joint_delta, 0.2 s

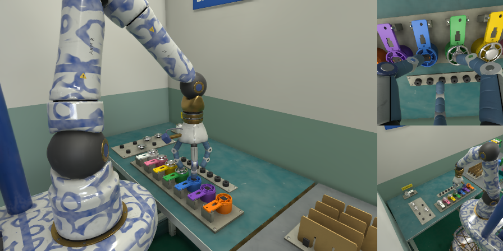R joints -54 13 -57 134 17 41 -70, 370 7 66, -1 0 -100, 59 81 0, 65, tips 0 -40 147, 35 20 147, -35 20 147. Torso joints 457. Base. Camera -41 -468 416, 61 73 -32, 77 -64 -1

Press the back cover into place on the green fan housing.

R533528526504536480463501t500500500i500500500m499500500 B500500500
